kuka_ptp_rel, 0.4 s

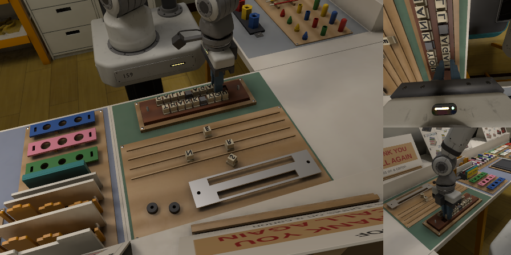R joints -30 14 136 0 30 120, 365 176 837, 0 0 -100, -100 0 0, 14. Torso joints 415. Camera 922 -12 1349, -64 13 -75, 27 96 -6

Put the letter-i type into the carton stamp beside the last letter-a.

PTP_REL {A1 0.05, A2 0.12, A3 0.00, A4 0.00, A5 -0.10, A6 -0.05}
GRIP(25.7)
